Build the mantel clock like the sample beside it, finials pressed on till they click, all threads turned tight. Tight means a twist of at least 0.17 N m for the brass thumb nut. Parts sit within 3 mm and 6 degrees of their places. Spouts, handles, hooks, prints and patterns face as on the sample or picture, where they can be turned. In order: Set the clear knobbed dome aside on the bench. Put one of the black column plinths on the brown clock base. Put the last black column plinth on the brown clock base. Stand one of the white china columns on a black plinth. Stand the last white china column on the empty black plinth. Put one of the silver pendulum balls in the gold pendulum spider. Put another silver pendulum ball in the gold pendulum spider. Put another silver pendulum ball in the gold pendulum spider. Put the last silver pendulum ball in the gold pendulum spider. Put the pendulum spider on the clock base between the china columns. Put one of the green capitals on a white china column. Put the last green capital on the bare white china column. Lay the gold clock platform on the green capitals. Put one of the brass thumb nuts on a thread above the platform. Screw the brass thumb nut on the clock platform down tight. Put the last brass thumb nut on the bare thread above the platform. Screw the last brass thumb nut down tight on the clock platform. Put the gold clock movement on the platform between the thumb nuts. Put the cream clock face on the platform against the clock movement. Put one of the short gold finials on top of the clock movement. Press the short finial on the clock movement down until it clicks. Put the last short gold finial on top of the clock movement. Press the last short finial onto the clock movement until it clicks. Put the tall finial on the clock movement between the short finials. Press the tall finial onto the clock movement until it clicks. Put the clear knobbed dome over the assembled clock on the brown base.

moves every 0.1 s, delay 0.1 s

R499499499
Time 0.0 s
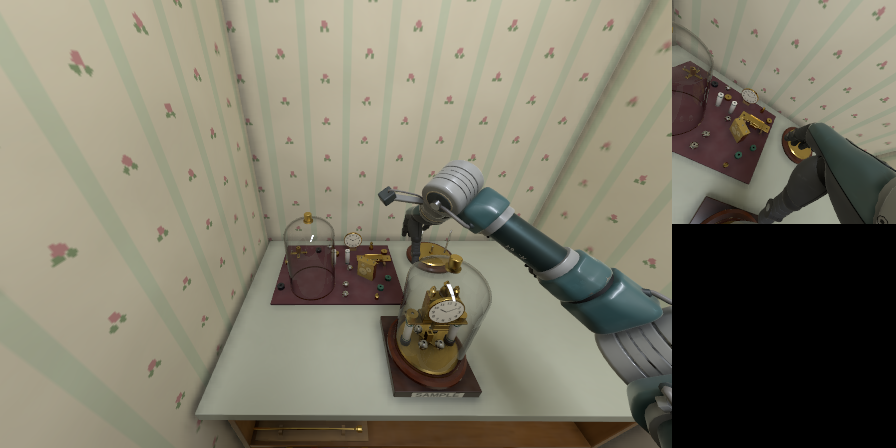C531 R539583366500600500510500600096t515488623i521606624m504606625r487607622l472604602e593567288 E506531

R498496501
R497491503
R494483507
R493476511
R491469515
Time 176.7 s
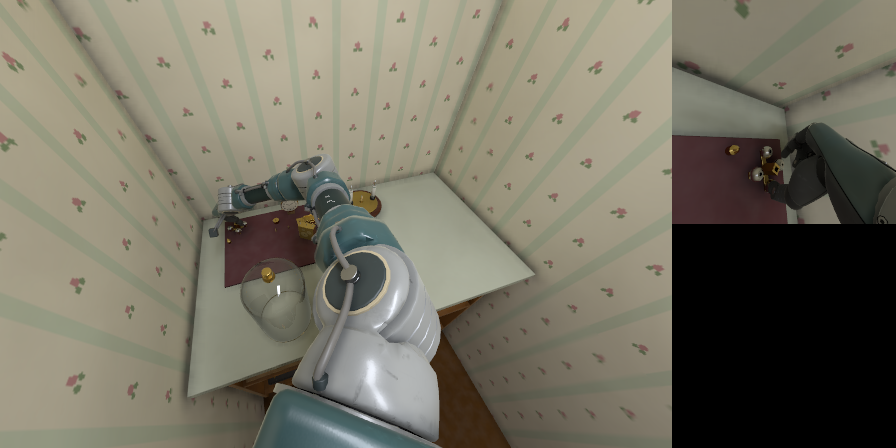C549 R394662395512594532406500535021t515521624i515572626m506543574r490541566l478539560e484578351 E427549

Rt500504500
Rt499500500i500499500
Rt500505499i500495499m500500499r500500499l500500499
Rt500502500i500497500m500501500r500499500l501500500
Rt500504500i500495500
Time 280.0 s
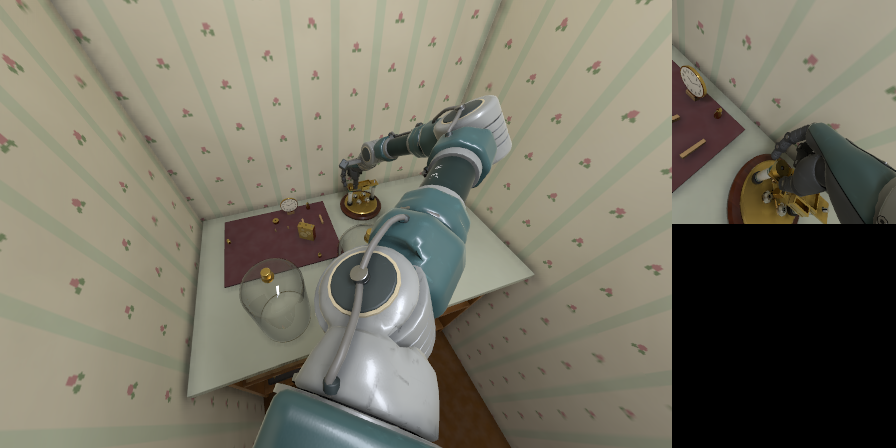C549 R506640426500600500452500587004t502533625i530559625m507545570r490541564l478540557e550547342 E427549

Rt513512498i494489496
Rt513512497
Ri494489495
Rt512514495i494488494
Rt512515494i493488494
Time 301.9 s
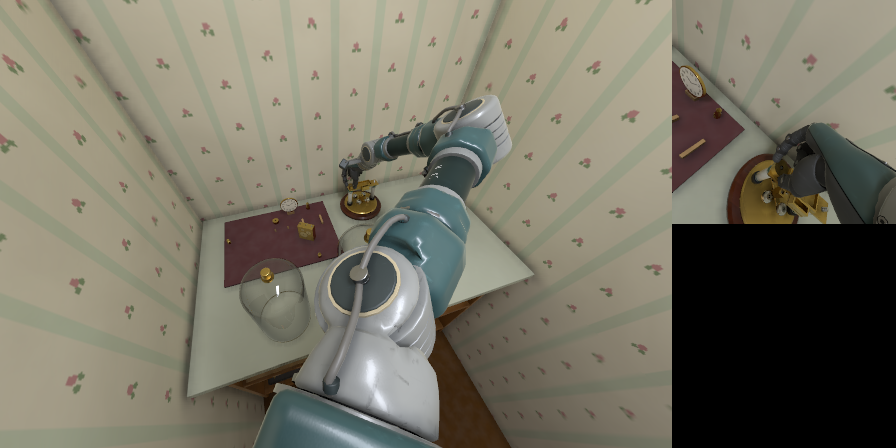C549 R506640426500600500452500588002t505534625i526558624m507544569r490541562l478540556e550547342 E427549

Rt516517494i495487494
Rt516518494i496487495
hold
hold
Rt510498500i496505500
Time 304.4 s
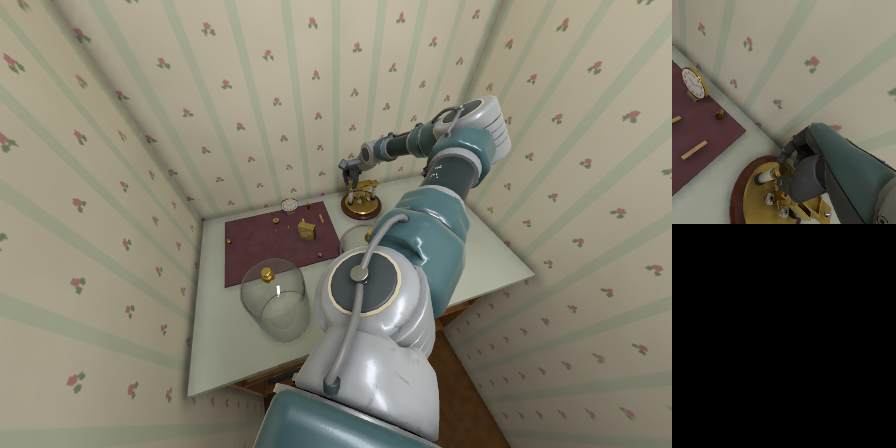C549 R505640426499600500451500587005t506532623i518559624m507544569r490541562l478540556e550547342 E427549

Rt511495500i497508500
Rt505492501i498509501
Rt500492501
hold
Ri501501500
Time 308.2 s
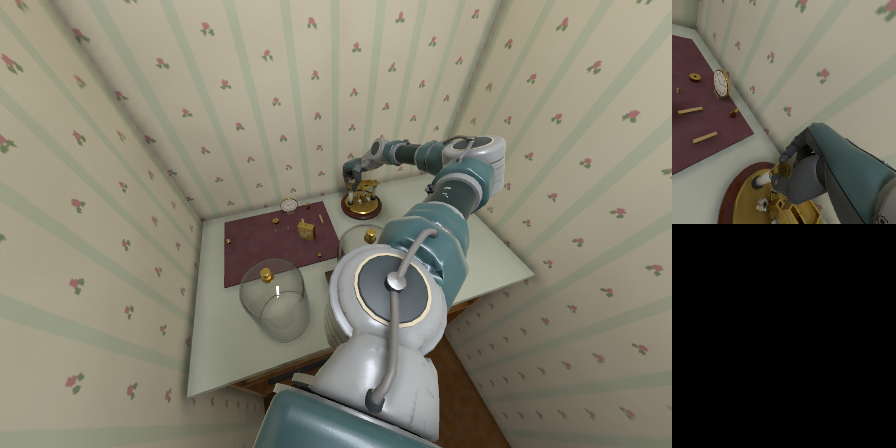C549 R506640427496600504430494571008t516531624i515562625m507544569r490540561l479540555e555560338 E427549

Rm500500497l500500498
Rm500500497r500501497l500501498
R501499499
Rt502528489m500500497l500501498
Rt501525490i505473488m500501498r500501499
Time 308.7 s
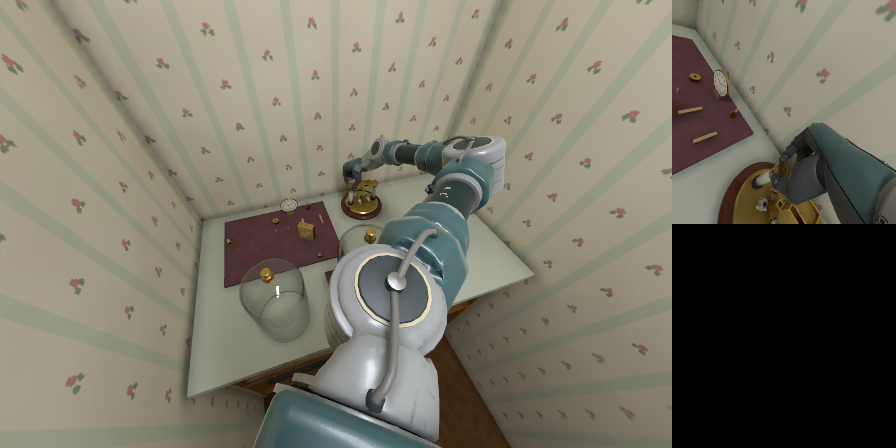C549 R506640427495600504430494571007t517531624i515562625m507544565r490541557l478541552e555560338 E427549

R501499498t501528489i506471487
Rr500502499
R501499498500502500500
R501499499500506500500
R502498499500509500500
R502498499501510499500
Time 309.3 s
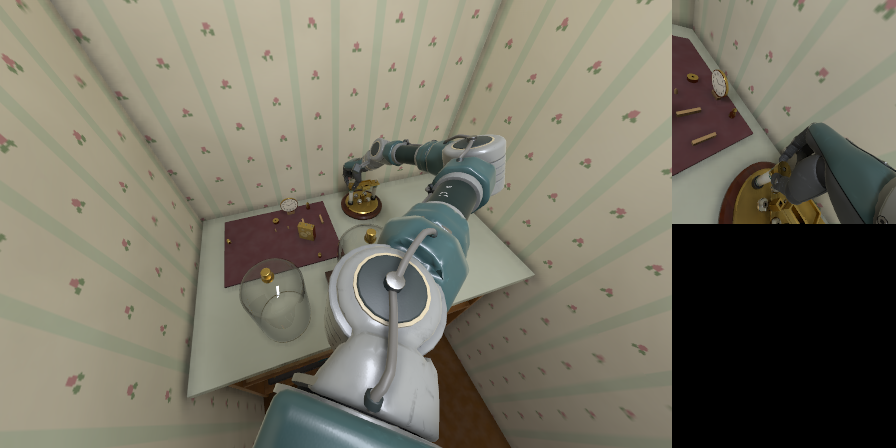C549 R506640427495600504433494574008t516531624i515562625m507545563r490543556l478542551e555559338 E427549

R502498499501511499500
R503497499501511500500
R503497500500511500500
R504496500500510500500
R504496500501510499500
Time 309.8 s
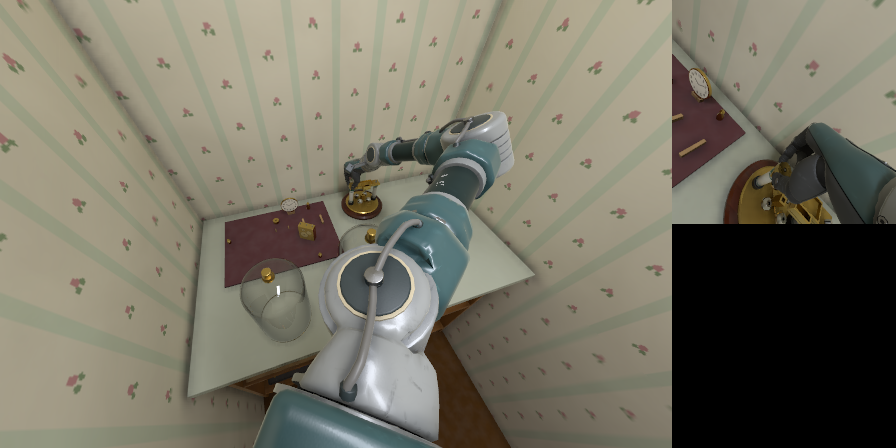C549 R506640427496600505446494584006t515532624i515561625m507545563r490543556l478542551e553550340 E427549

R503496500501511499500
R502498499501508499500
hold
hold
R503498499500501500500
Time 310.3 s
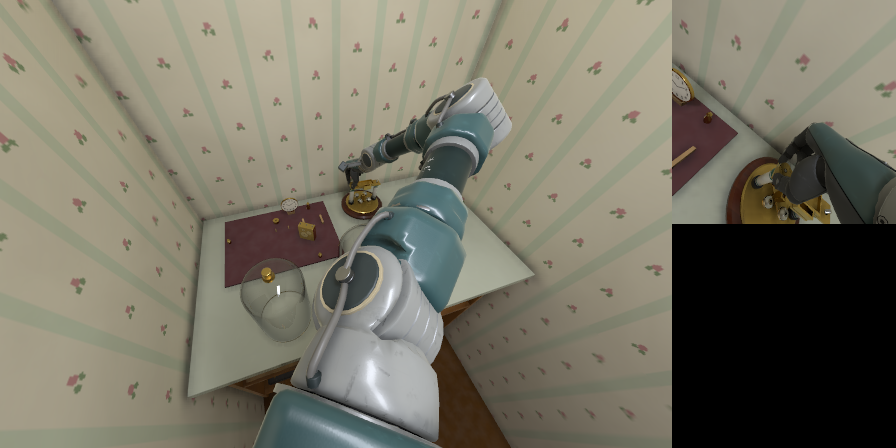C549 R506640427497600506458494590006t514532624i516560625m507545563r490543556l478542551e547541343 E427549

hold
hold
R499499497500500500500
Rt505527488
hold
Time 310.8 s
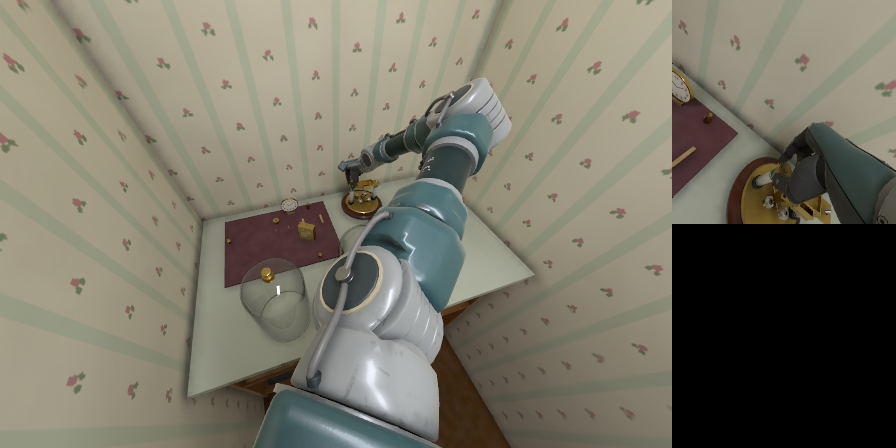C549 R506640427497600505458494591005t514532624i516560625m507545563r490543556l478542551e547542343 E427549

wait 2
Rt503519493i503481492
Rt501506498i501494498
Rt500499500i500501500
Rt500499500i500501500
Rt500498500i500501500
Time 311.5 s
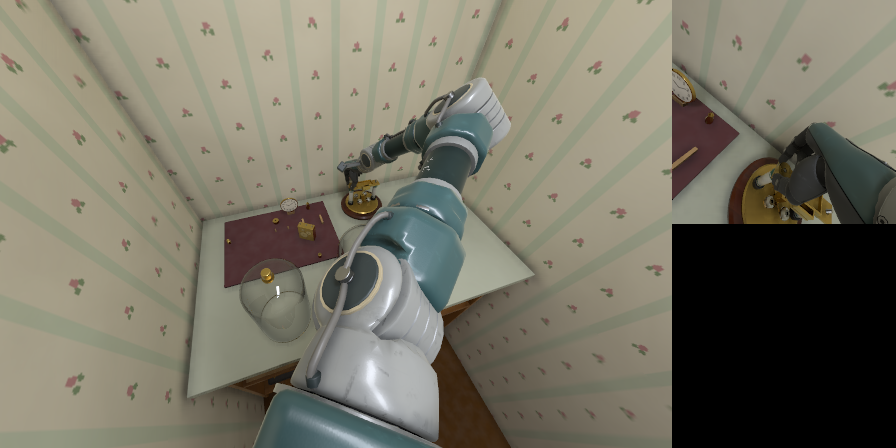C549 R505641426497600505458494590008t515530624i516562625m507545563r490543556l478542551e547541343 E427549

Rt499498500i500501500
R501498498t499494500i500505500m500500502r500499502l500499501
Rt499492500i499507499m500498504r500499504l500499503
Rt500495501i499508500m500500506l500498506
Ri500504500m499500506r500499506l501499505
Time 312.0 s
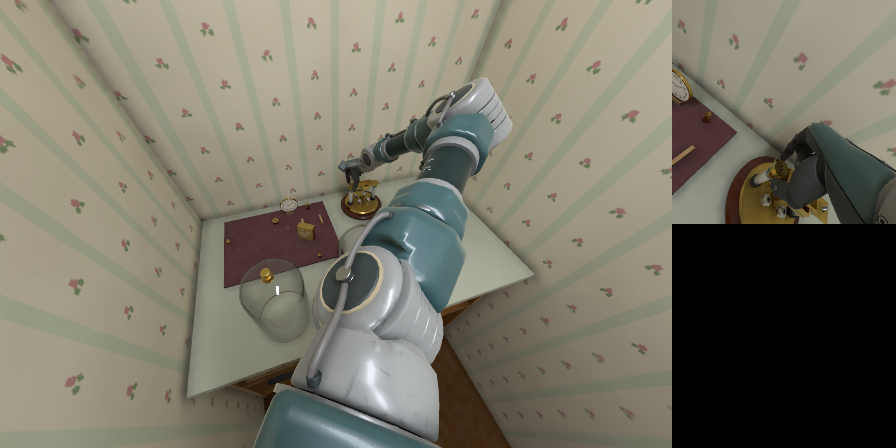C549 R506640427497600505458494591018t514523624i515569625m507544566r490542559l478540553e547541343 E427549

Ri500501500m499500506l500500502
Ri500499500m500499505r500499505l500500502
Rr499500502l500500502
Ri500499500m500500502r500500502
Rr500500501l501500502
hold
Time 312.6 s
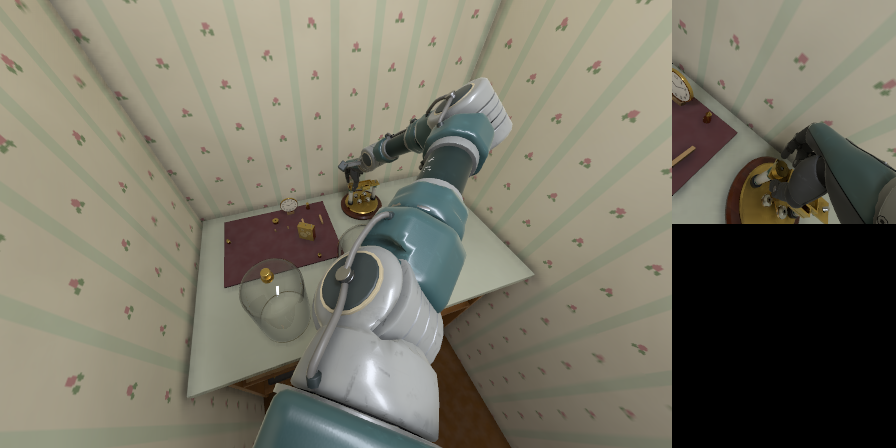C549 R506640427497600505458494591020t514523625i515571625m506543574r490541566l479540559e547541343 E427549

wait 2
Rt501501500i500501500
R500499498501498500500i500499500
R502499499501495500500
R503500498500491500500
R501501497500487500500
R500501497500485500500
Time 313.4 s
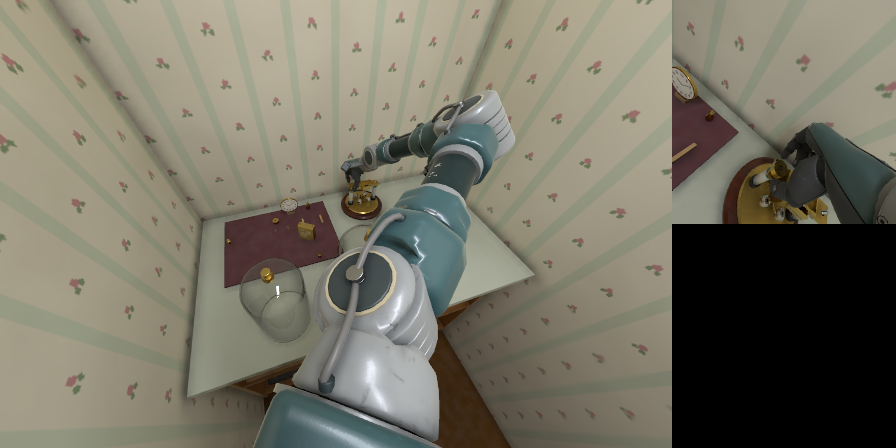C549 R507640427497600506452494588019t515523625i515571625m506544574r490540566l479540559e551546341 E427549

R499500497500485500500
R499500498500488500500
R498499498500491500500
hold
hold
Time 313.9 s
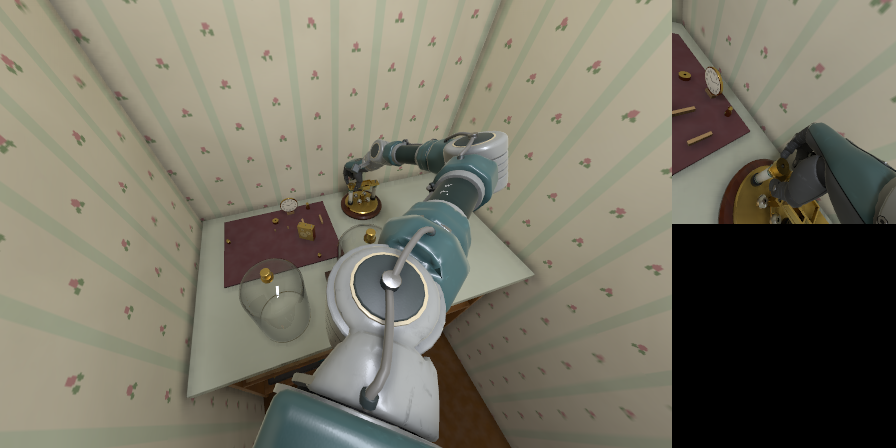C549 R507640427496600505434494575019t515523625i515571625m506544574r490540566l479540559e555559338 E427549

hold
hold
R499500498e500513499
Re502520496
Re502523495
R498499498e501523495
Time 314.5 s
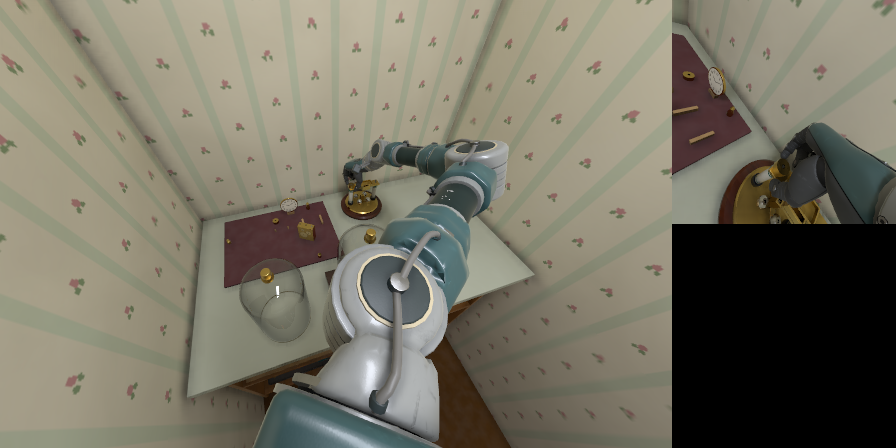C549 R507640427496600505433494574019t515523625i515571625m506544574r490540566l479540559e556563337 E427549

R498500498e500525495
R498500498500499500500e498526495
Re497526495
R499500498
hold
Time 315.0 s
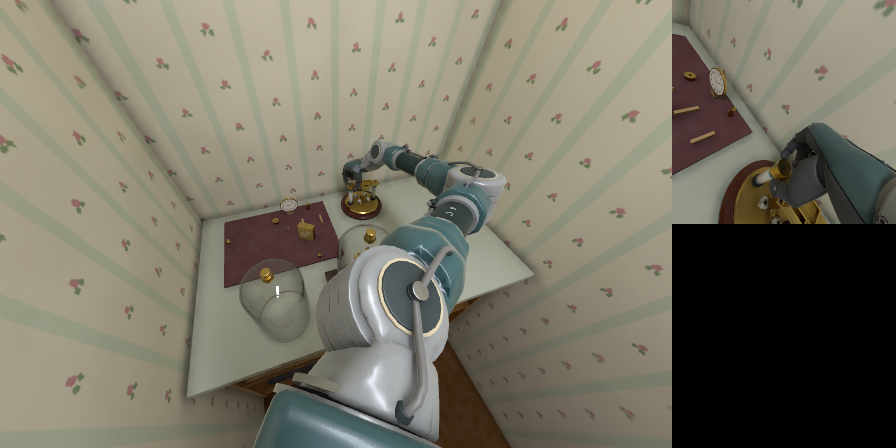C549 R507640427496600505433494574019t515523625i515571625m506544574r490540566l479540559e557574333 E427549

R499499498500500500500
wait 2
R500497500
R500494501i500499501
R500495501
Ri500499500
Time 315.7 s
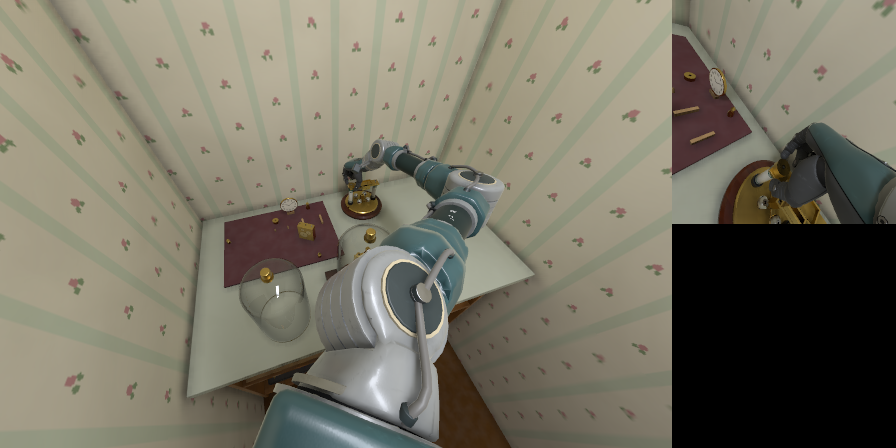C549 R507639428496600505433494574019t515523625i515571625m506544574r490540566l479540559e557575333 E427549

hold
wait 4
R498499499
hold
hold
hold
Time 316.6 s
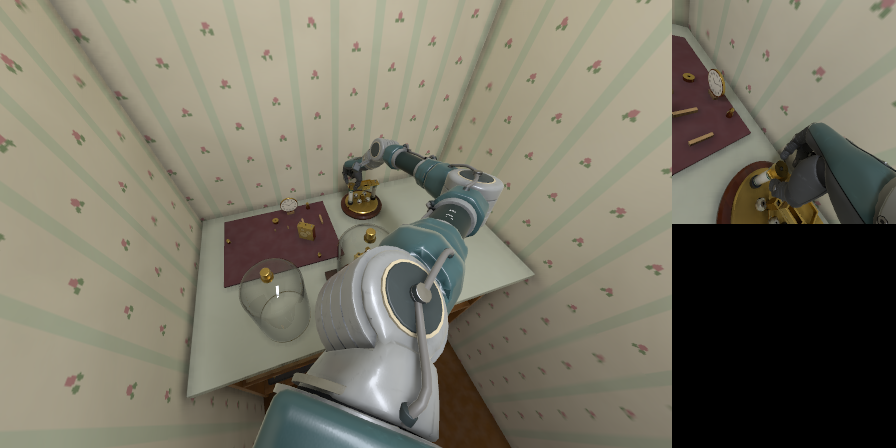C549 R507639428496600505433494574018t515523625i515570626m506544574r490540566l479540559e557574334 E427549

Rt500503500i500497500
Rt500506500i500495500
hold
Rt500505500i500495500
Rt499500500i500495500
Ri500495500
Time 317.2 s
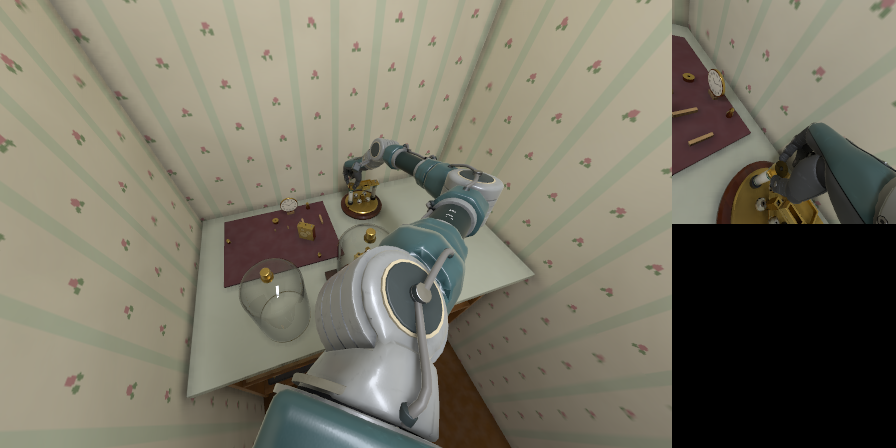C549 R507639428496600505433494574011t515528625i516565626m506544574r490540566l479540559e557574334 E427549

Rt500507498i500493498
Rt502520494i503483494m500500497r500500498l500500498
Rt504531488i505474488r500500497
Rt503532487i505472487m500500497l500500497
Rt504532487i506471487m500500497r500500497
Rm500500497r500500497l501501498
Rm500500497l501501498
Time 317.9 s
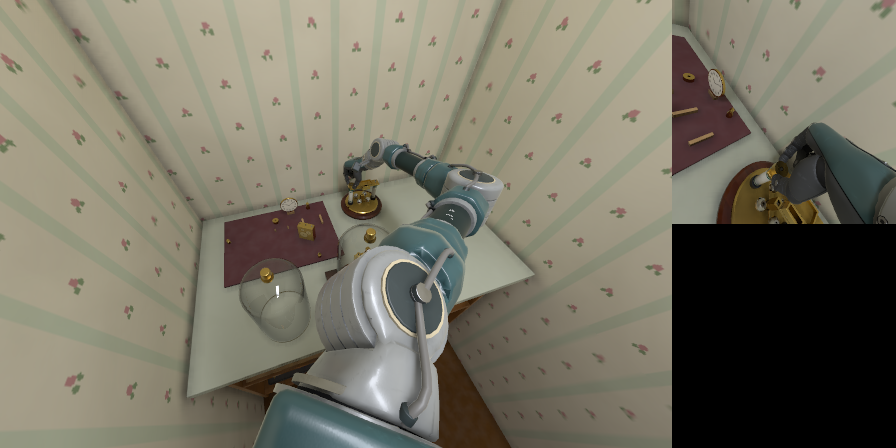C549 R507639428496600505433494574008t515530624i515562625m506544571r490540563l479540556e557574334 E427549

Rt504531487m500500497r500500497l500501498
hold
R500499498500501500500m500500497r500501497l500500498
R500499498500505500500
R500499498500509500500m500500497r499501498l500501498e501498499
R500499498500511500500
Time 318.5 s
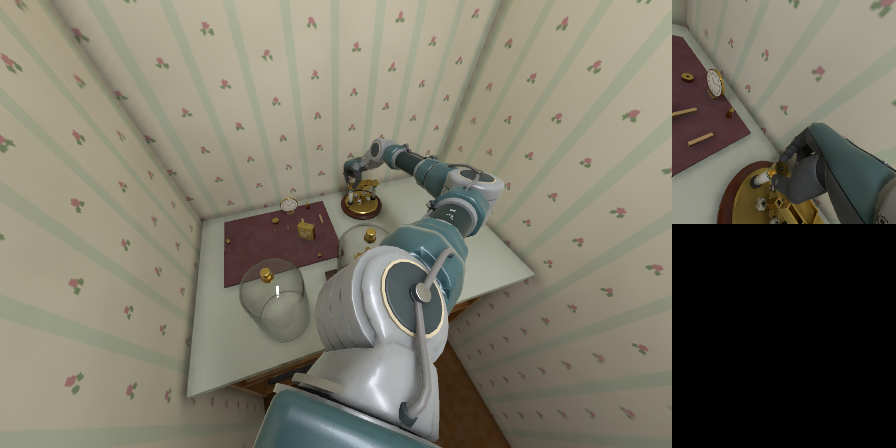C549 R507639428496600505435494576008t514531624i515562625m506544565r491541558l479541553e557574333 E427549

R500499498500511500500
R500498499500511500500m500501499r500501499l500500499
R501498499500511500500
R501498499500512499500
R501498499501512499500t509531487r500501499
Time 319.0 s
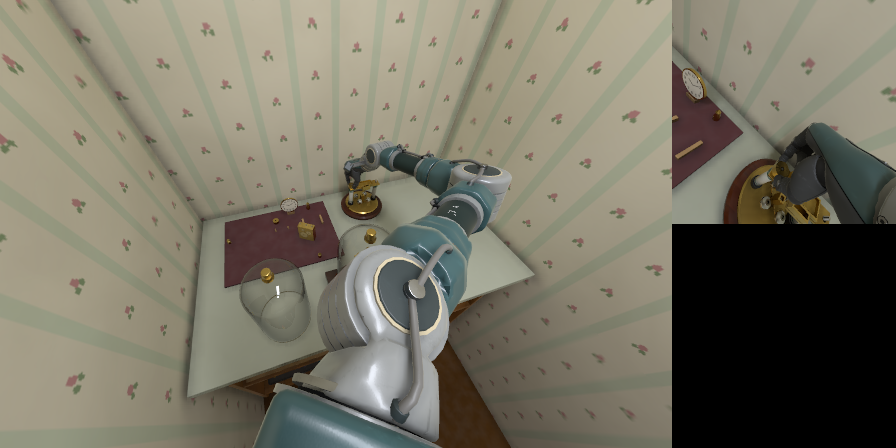C549 R507639428496600505450494586008t511531624i515562625m506545563r490542556l478542551e559570333 E427549

R501498499501509500500
R502498499500506500500
R502498499500505500500t512531488
R500499498500500500500
hold
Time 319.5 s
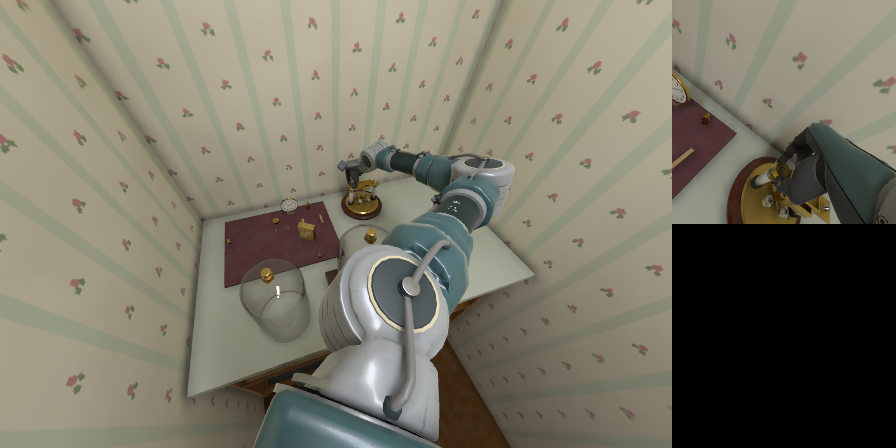C549 R507639428497600506462494592008t510531624i515562625m506545563r490543556l478542551e559568334 E427549

Rt513531487
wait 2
Rt513529489i505474489
Rt506513496i502488496
Rt500499500i500501500
Rt500499500
Rt500498500i499501500
Rt501498500i500501500
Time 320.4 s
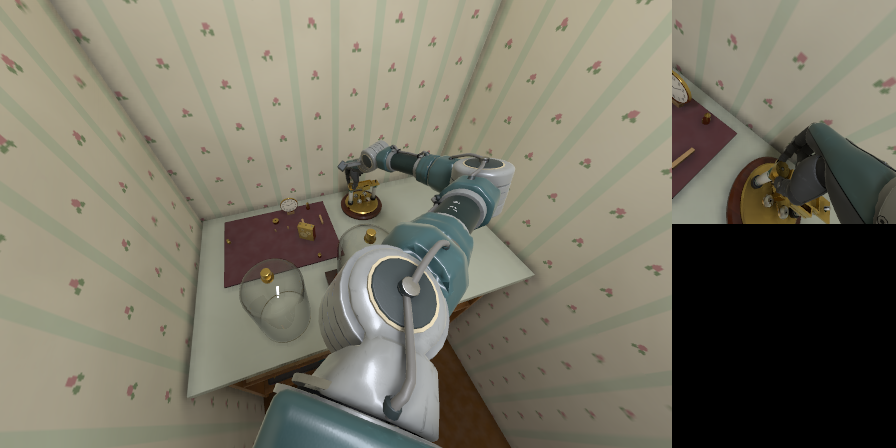C549 R506639428497600506460493591011t510529624i516564626m506545563r490543556l478542551e559568333 E427549

Rt501496500i500503500
Rt503495500i500506499m500498503r500498504l500499504
Rt503497500m500500506r500499503l500499503
Rt503499501i499502500m500500506r500498507l501498506
Rt502500500m500500506r500499504l501499503
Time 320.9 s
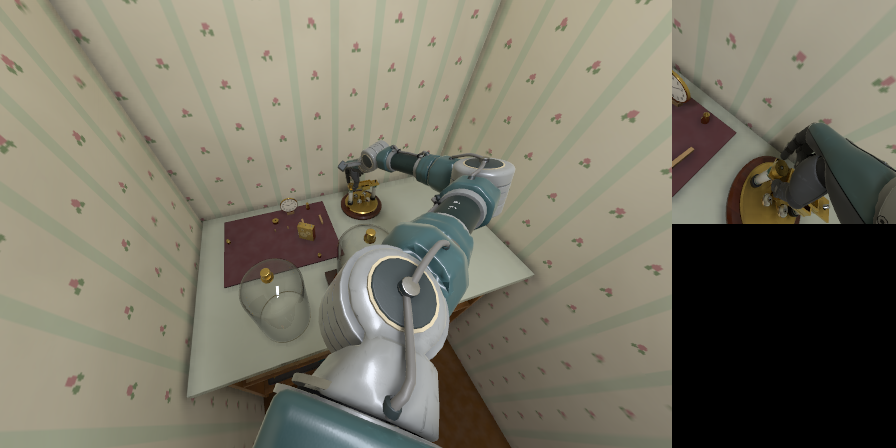C549 R507639428497600506460493592018t513524624i515570625m506544567r490541559l478541554e559568334 E427549

Ri500499500m500499505l500500503
Rt501500500r500500502l500500502
Rt501500500r500500502l501499502
Rm500500502r500500502l501499502
Rr500500502
Rr500500502
R499497499t500495500i500505500
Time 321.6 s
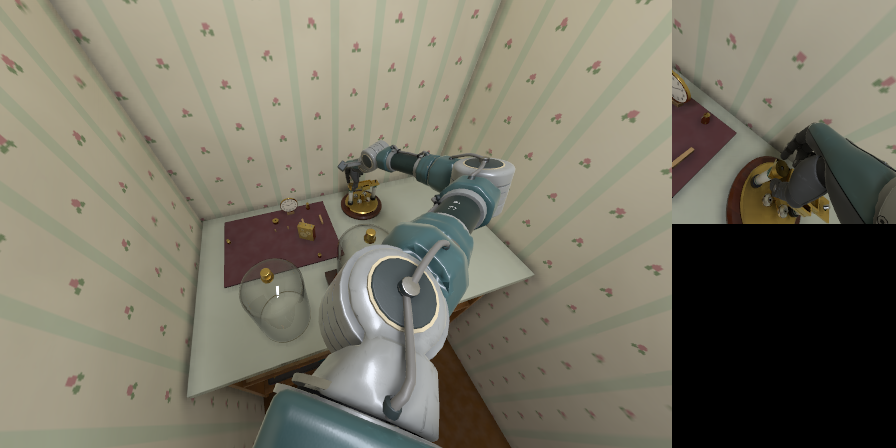C549 R507639428497600506460493592017t515524624i515570625m507543574r490540565l479539559e559568334 E427549

R499490499t500489500i500510500
R495483497i500510500
R482479493
R467479488500502500500e495496505
R454482485500505499500e489497510
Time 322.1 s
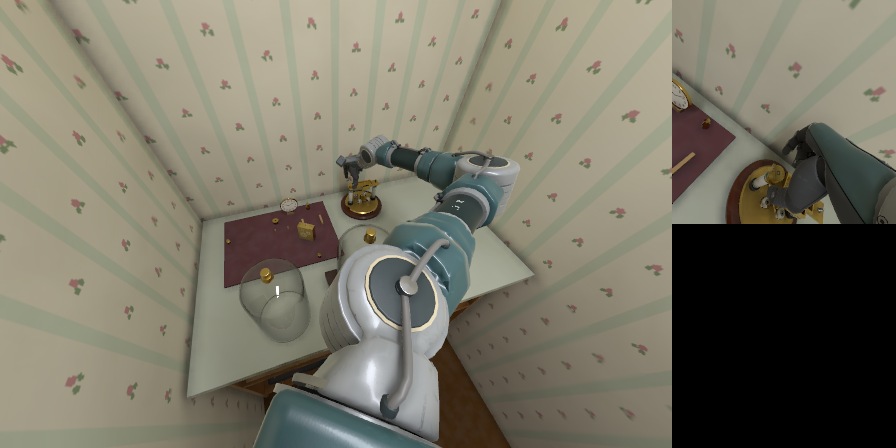C549 R504634427497600506461493592033t515514624i515580625m507543574r490540566l479539559e560566333 E427549

R447485484499508499500e482496516
R444489483499510499500e476496520
R444493483498512499500
R444496482498513499500
R445499482498513499500
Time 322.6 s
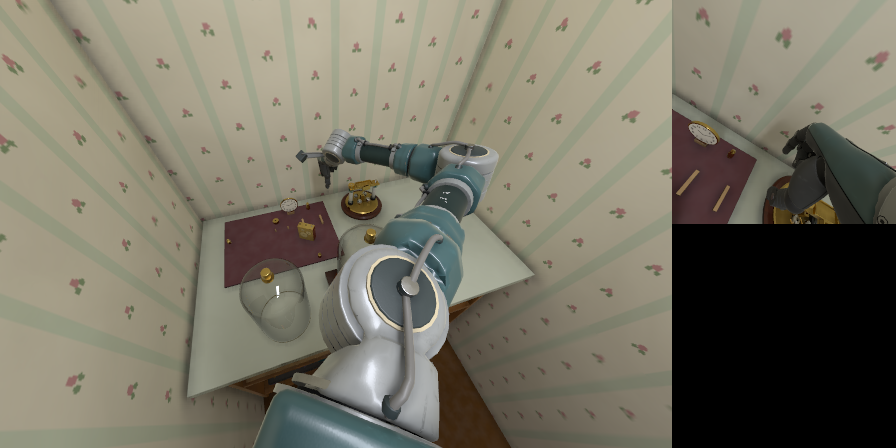C549 R479627419498600505474495596034t515513624i515581625m507543574r490540566l479539559e551564341 E427549

R446503482499514500500
R447507483499515500500
R448513484499515499500
R450519485499514499500
R455527486498513500500
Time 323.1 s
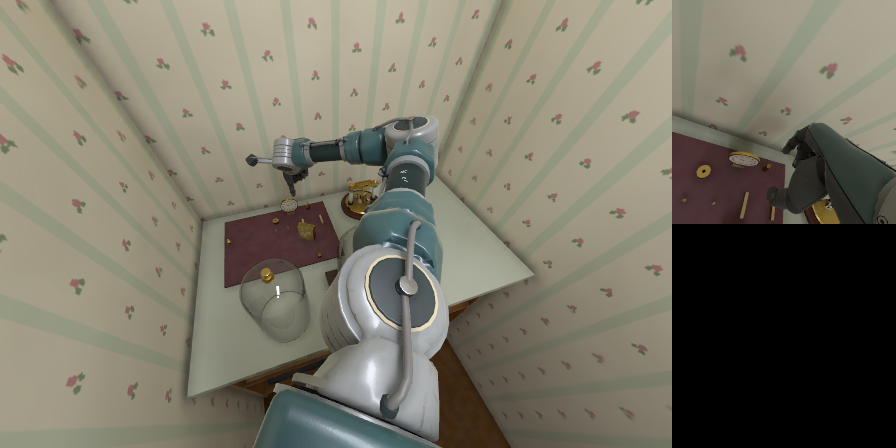C549 R451630411500600503498497600034t515513624i515581625m507543574r490540566l479539559e527557353 E427549

R461533487499512500500
R471536490499510500500
R480534493500507500500
R490527496500505501500e476517498
R495518497e485514499
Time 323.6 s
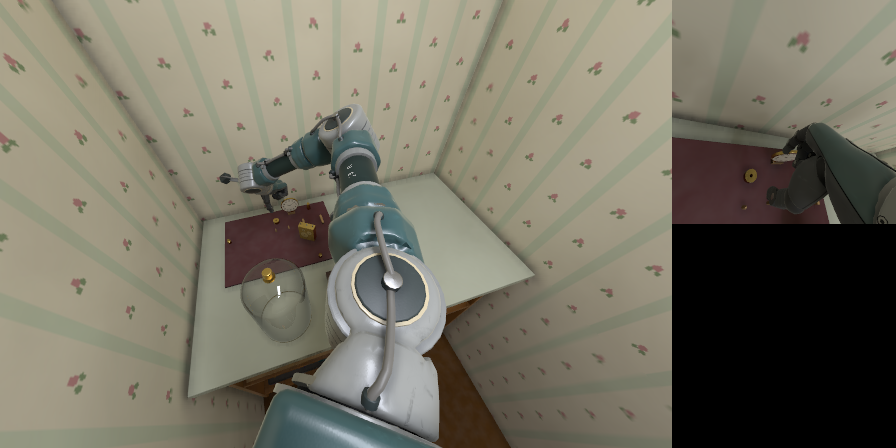C549 R433647405501600501517499599034t515513624i515581625m507543574r490540566l479539559e499556356 E427549

R500509498e494508499
hold
hold
R501499499500500500500
R500500499t500505500i500496500
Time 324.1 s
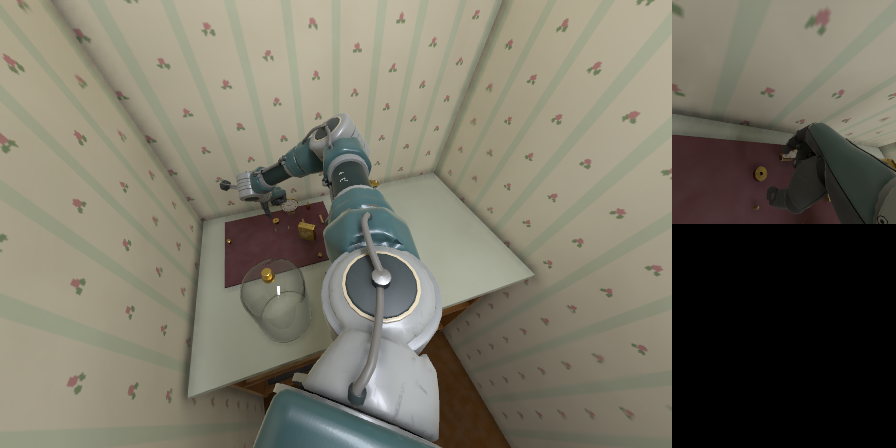C549 R431652404500600500519500598034t515513624i515581625m507543574r490540566l479539559e495559356 E427549

R498504500t500506500i500495500
R497510500
R498516499500501500500t500504500i500496500
R499520499t500503500i500496500
R500522499t500504500i500495500
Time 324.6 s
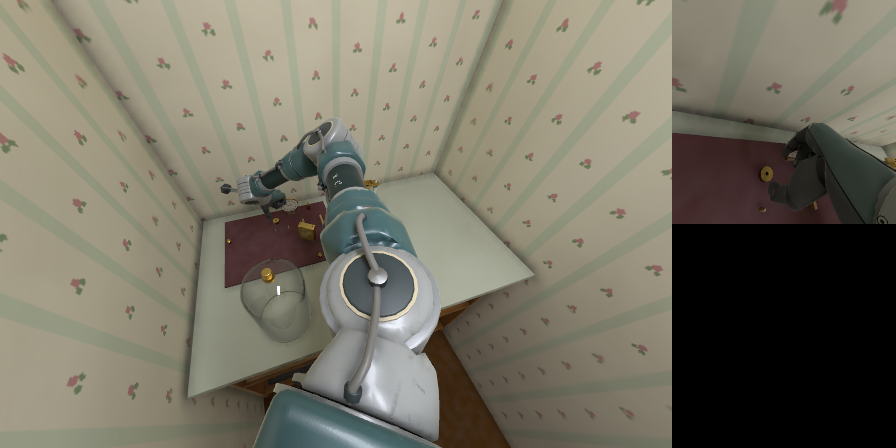C549 R430658405500600500520500598025t515519624i515575625m507543574r490540566l479539559e492561355 E427549

R501522499t500499500i500501500
R501519499t500503500i500497500
R501514499t501514497i502486497m500500497r500500498l500501498
R501507498t500501500i500499500m499500500r499500500l500501500
Rm500500501r500500501l500500501
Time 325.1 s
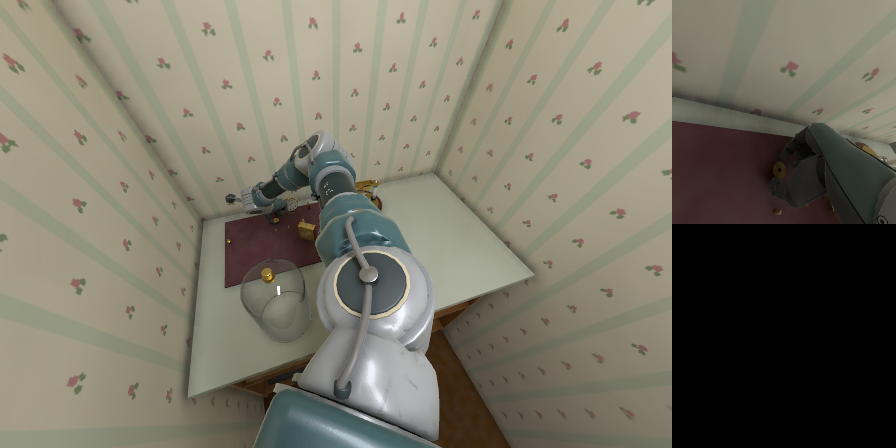C549 R430668405500600500520500598011t515528623i516565624m507543573r490540565l479539559e487567354 E427549

R501499498t500493501i499508501r500500501
Ri499503501
Rt500499500
Ri500499500
hold
hold
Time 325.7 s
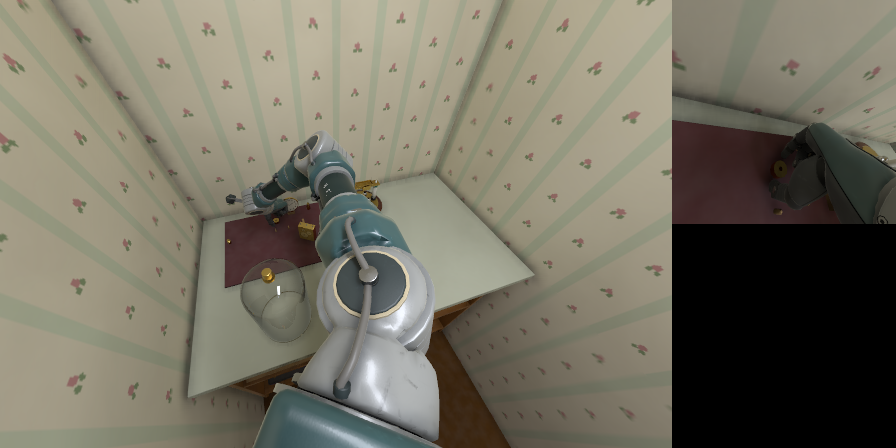C549 R430668405500600500520500598021t515521624i515572626m507543575r490540566l479539560e487567354 E427549

hold
R502499499t500503500i500497500
Rt500505500i500496500
Ri500496500
Rt500504500i500495500
Rt500503500i500495500
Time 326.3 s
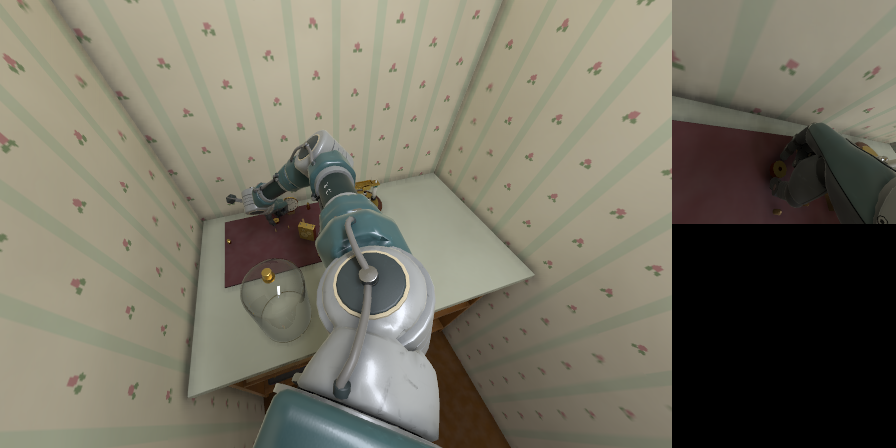C549 R430668405500600500520500598015t515526624i515568625m507543575r490540566l479539560e487567354 E427549

Rt500503500i500495500
Rt500504500i500495500
Rt500503499i500496499m500500499l500500499
Rt500509498i501491497m500500497r500500498l500500498
Rt501516495i502485494r500500497l501500497
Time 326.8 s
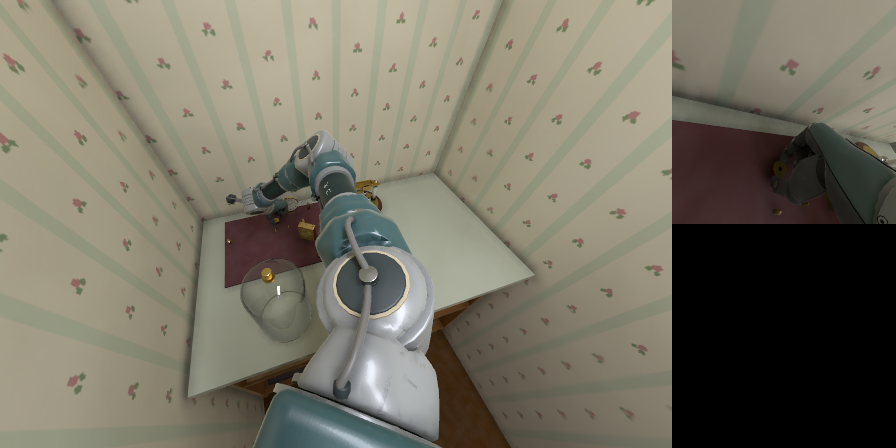C549 R430668405500600500520500598011t515528625i515564626m507543574r490540566l478539560e487567354 E427549

Rt502517495i503485495m500500497r500500497
Rt502518495i502485495m500500497r500500497l501501497
Rm500500497r500500497
Ri502485495m500500497r500500497l501500498
Rt503517495m500500497r500500497l500500498
